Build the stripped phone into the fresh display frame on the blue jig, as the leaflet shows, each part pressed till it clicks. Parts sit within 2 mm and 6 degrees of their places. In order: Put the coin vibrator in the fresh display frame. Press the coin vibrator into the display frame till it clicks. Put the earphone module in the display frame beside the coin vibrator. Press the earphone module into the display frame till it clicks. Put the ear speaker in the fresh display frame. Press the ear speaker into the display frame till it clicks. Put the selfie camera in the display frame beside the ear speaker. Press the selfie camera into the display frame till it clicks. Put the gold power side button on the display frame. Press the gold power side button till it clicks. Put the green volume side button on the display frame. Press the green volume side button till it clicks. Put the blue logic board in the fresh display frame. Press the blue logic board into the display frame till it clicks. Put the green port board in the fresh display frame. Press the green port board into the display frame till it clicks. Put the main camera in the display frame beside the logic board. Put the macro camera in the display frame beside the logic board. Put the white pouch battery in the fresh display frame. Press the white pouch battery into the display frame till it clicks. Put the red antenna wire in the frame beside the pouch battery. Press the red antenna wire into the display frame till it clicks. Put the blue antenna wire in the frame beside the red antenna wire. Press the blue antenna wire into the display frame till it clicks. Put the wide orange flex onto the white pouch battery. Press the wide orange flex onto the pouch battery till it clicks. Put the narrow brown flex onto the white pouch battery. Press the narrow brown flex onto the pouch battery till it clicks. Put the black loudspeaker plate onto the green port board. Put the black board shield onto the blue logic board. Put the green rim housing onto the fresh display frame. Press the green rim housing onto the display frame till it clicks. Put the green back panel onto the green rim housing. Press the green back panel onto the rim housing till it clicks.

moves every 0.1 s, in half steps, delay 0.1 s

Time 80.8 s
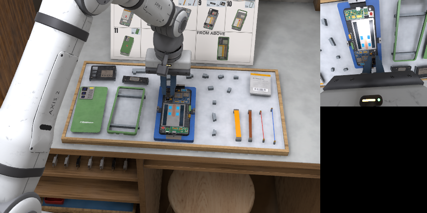C546 R504722473499600500400499508011e470600413

hold
hold
R500504500
R500508500
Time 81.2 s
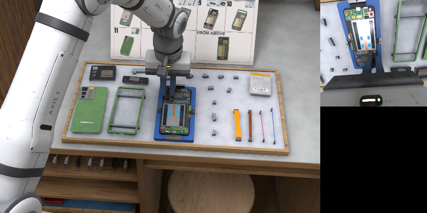C546 R504722473499600500400499507011e470600413

R500510500
R500510500
R500512500
R500514500
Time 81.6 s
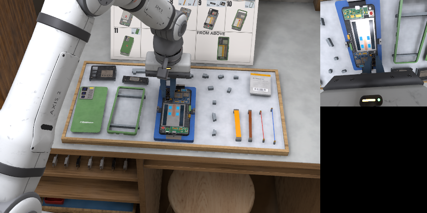C546 R504724473499600500400499507011e470601414

hold
hold
R500506500
R500502500498500501510
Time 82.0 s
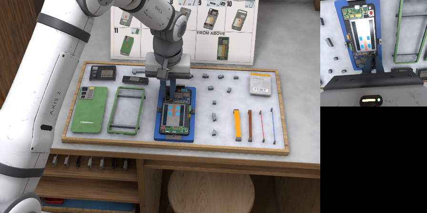C546 R504725473500600500400500507011e471601414

R500500500498500501505
hold
hold
hold
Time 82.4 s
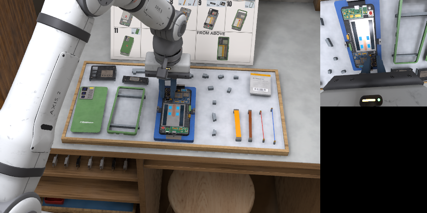C546 R504725473499600499400499507015e470601414

hold
R502490499
R504480500501500497540
R520470504501500497540
R538470507500502500540
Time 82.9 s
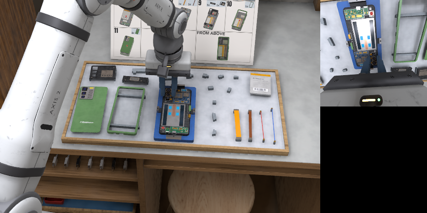C546 R504722473500600500400500507022e470600413

R569478513500502500540
R591484516500502500500
R604488517500502500500
R607492518500504500500
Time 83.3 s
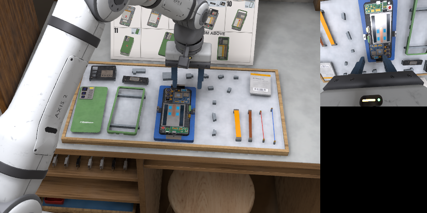C546 R519718476500600500400500509058e475603413

R607498520
R606502521500504500500
R607504518500504500500
R607506518
